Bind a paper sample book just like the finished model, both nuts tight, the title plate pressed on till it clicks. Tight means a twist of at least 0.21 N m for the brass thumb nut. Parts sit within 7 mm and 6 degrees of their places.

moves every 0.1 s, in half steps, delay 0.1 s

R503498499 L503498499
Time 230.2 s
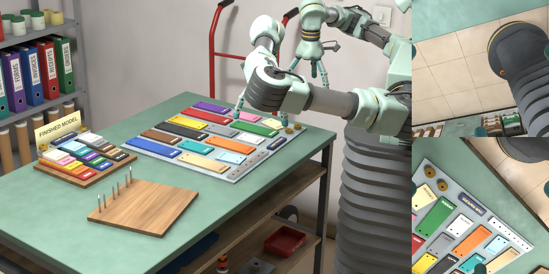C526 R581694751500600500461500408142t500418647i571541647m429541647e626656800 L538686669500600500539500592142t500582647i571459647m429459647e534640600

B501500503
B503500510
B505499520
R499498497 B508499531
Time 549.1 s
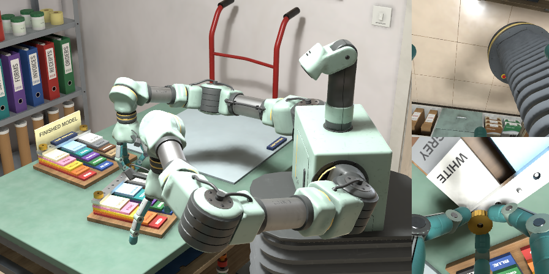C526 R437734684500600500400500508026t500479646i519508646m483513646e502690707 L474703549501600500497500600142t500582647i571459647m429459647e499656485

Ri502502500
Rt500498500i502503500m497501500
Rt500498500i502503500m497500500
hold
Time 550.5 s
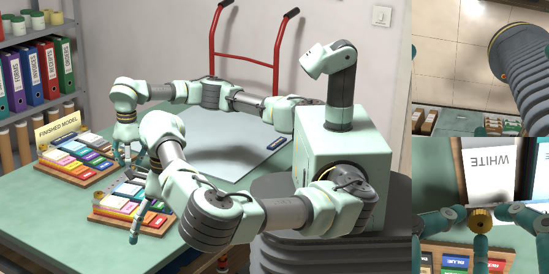C526 R437734685500600500429500429036t500474646i523513646m478514646e503685708 L474703549501600500497500600142t500582647i571459647m429459647e499656485

R503496499500358500500t500511500i491495500m510494500
R503496499500366500500i491495500m510494500
R503496499500406500500t500501500i498499500m502498499
R501496498500452500500t500505496i492494495m510495494
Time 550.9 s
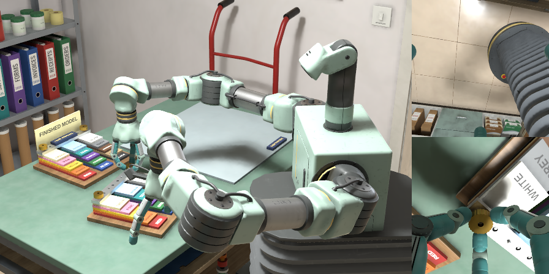C526 R437734685500600500501500400025t500480647i518511647m482509648e503681709 L474703549501600500497500600142t500582647i571459647m429459647e499656485

Rt500512493i484489490m518492489
Rt500515492i481487487m521490487
R503496499t500511495i484490491m517493491
R503494499500504500500t500508496i488492493m513495493
R503494499500524500500
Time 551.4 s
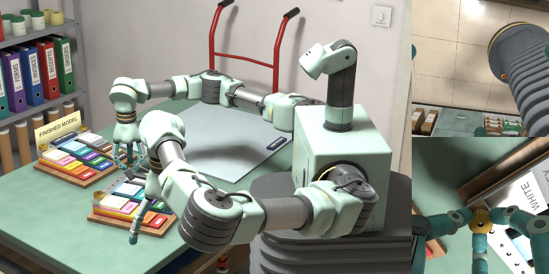C526 R437734685500600500506500400022t500481645i517510646m484509645e503681709 L474703549501600500497500600142t500582647i571459647m429459647e499656485

R503494499500546500500
R503496497500564500500m513494494
R503496497500568500500
R505496498500570500500t500510496i482493491m513490493
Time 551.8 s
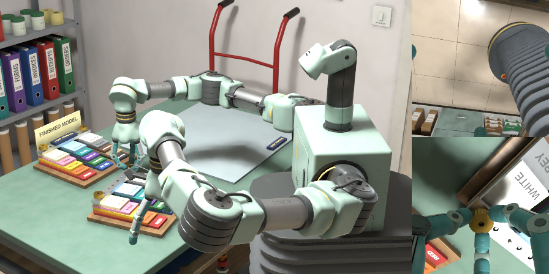C526 R437734685500600500474500403023t500481645i519507646m486512645e503682708 L474703549501600500497500600142t500582647i571459647m429459647e499656485

R503494497502570501500t500513494i480494490m514487491
R503496497502570501500t500514493i478496489m516484489
R501496498500570500500t500513494i477497489
R501496498499570502500i477498489m515482489
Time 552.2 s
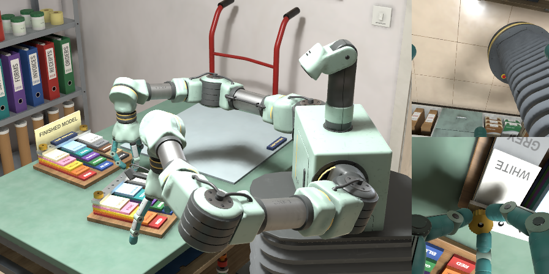C526 R437734685500600500437500422022t500481645i519504645m487513645e503684708 L474703549501600500497500600142t500582647i571459647m429459647e499656485

R503496499500568500500i477499490m513481490
R503496497500554500500m511480489
R503496497500540500500t500514493i476500489
R503496497500528500500
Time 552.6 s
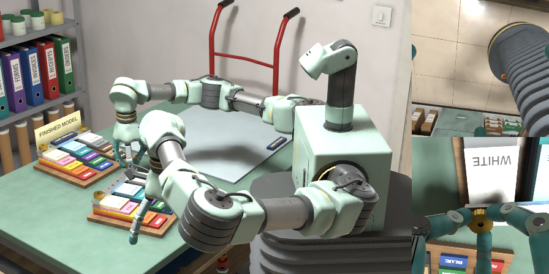C526 R437734685500600500415500448021t500481645i518505645m487512645e503686708 L474703549501600500497500600142t500582647i571459647m429459647e499656485

R503496497500524500500i476500489m512480489
R503496499500524500500
R501496498500524500500
R503496499500524500500m512480489
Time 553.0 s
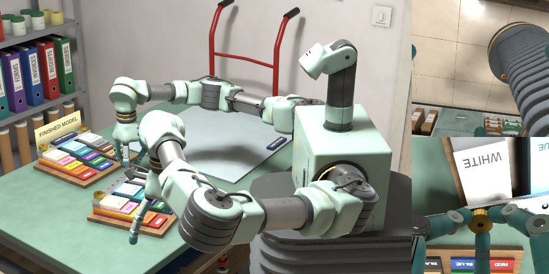C526 R437734685500600500408500460021t500481645i517507645m486511645e503686708 L474703549501600500497500600142t500582647i571459647m429459647e499656485

R503496499500524500500
R503496499500526500500
R503496499500526500500
R503496499500494500500
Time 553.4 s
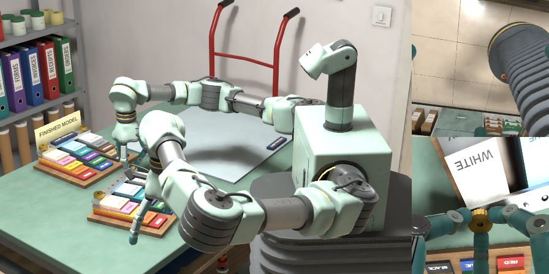C526 R437734685500600500404500474022t500481645i517508645m485510645e503687708 L474703549501600500497500600142t500582647i571459647m429459647e499656485

Ri477499489m513481489
hold
hold
hold
